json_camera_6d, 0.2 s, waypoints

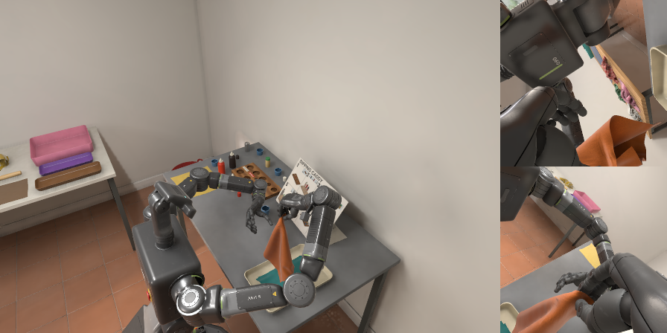R 132 195 1221, -17 71 68, -77 -53 36, 0, tips 15 47 121, 21 57 125, 4 54 124, -13 52 121, -27 54 109. L 56 272 1448, 51 62 -60, 86 -31 41, 70, tips 15 -4 124, 21 -89 126, 4 -90 125, -13 -91 122, -28 -92 108. Base. Camera 1281, -2 -81 -58
{"right": {"position": [0.132, 0.195, 1.221], "rotation": [-0.618, 0.462, -0.635, -0.767, -0.530, 0.362], "gripper": 0.000, "thumb": [0.015, 0.047, 0.121], "index": [0.021, 0.057, 0.125], "middle": [0.004, 0.054, 0.124], "ring": [-0.013, 0.052, 0.121], "little": [-0.027, 0.054, 0.109]}, "left": {"position": [0.056, 0.272, 1.448], "rotation": [-0.066, 0.721, 0.690, 0.859, -0.311, 0.407], "gripper": 0.070, "thumb": [0.015, -0.004, 0.124], "index": [0.021, -0.089, 0.126], "middle": [0.004, -0.090, 0.125], "ring": [-0.013, -0.091, 0.122], "little": [-0.028, -0.092, 0.108]}, "base": [0.000, 0.000, 0.000]}

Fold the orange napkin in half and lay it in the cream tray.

{"right": {"position": [0.124, 0.198, 1.219], "rotation": [-0.531, 0.496, -0.687, -0.827, -0.479, 0.294], "gripper": 0.000, "thumb": [0.016, 0.052, 0.119], "index": [0.020, 0.048, 0.122], "middle": [0.004, 0.053, 0.123], "ring": [-0.013, 0.052, 0.121], "little": [-0.027, 0.054, 0.109]}, "left": {"position": [0.056, 0.272, 1.448], "rotation": [-0.066, 0.721, 0.690, 0.859, -0.312, 0.407], "gripper": 0.070, "thumb": [0.015, -0.004, 0.124], "index": [0.021, -0.089, 0.126], "middle": [0.004, -0.090, 0.125], "ring": [-0.013, -0.091, 0.122], "little": [-0.028, -0.093, 0.108]}, "base": [0.000, 0.000, 0.000]}
